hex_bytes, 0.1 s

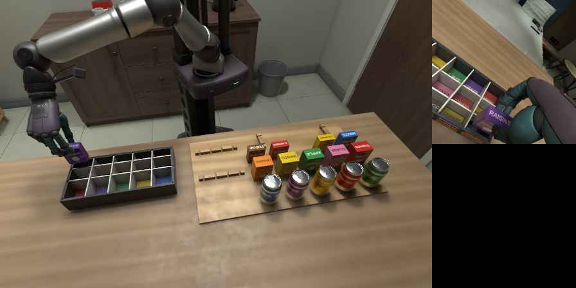R -426 483 438, 1 100 -1, 16 -1 -99, 20, tips 15 27 125, 24 62 126, 7 63 125, -10 43 56, -22 42 51. Base. Camera 623, -2 74 67, 100 3 0

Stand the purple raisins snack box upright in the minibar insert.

800800800800800800F1D800800800800800800800800800800800800800800800800800800
